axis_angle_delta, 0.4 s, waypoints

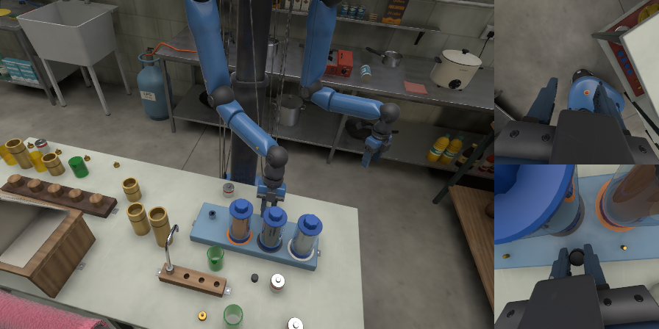R 527 -4 93, 33 -9 -94, -26 -97 1, 23. L 341 451 151, 8 4 -100, 43 -90 0, 56. Base. Camera 1099 -192 925, -70 12 -70, 12 99 6

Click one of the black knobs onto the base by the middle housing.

right position: 1.1 2.6 0.0; rotation: 0.23 -0.05 0.97 2.1; gripper: 0.0
left position: 0.0 0.0 0.0
base: 0.0 0.0 0.0
